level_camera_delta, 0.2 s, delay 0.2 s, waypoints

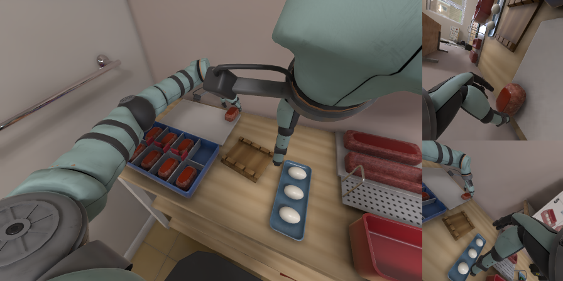R 103 189 177, 0 100 0, 43 0 90, 81, tips 13 -10 103, 18 89 104, 3 90 105. L 65 429 571, 21 91 35, -86 0 51, 37, tips 13 -5 105, 13 -73 105, 5 -36 62. Base. Head 26 41. Camera 491, -4 74 67, 100 6 0

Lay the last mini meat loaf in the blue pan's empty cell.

R500500500500500500500 L500524500500500500483t500488500i500513500m500500500 B500500500 E500498
